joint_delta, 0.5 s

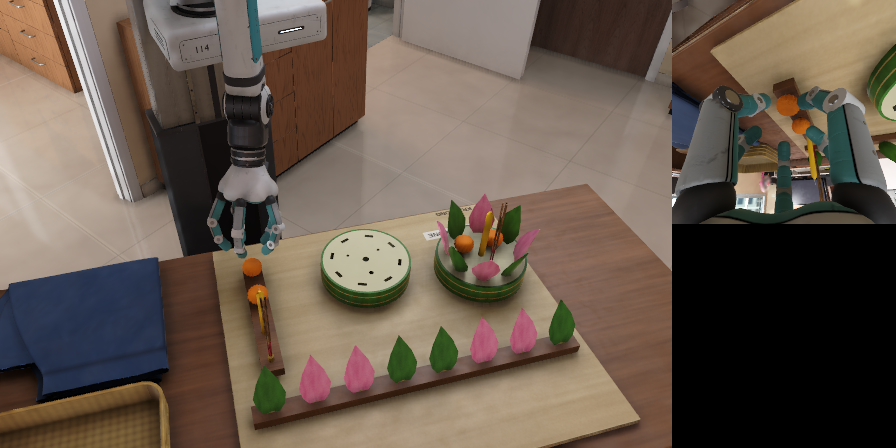R joints 7 42 138 -151 22 144, 440 -90 97, 30 -22 -93, 95 4 30, 60, tips 0 -38 147, 36 -12 147, 22 31 147, -22 31 147, -36 -12 147. Torso joints 871. Base. Camera 1191 -288 818, -67 34 -67, 46 89 -1

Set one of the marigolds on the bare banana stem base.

R500563458472519525479t500512500i488504500m493490500r507490500l512504500 B500500500
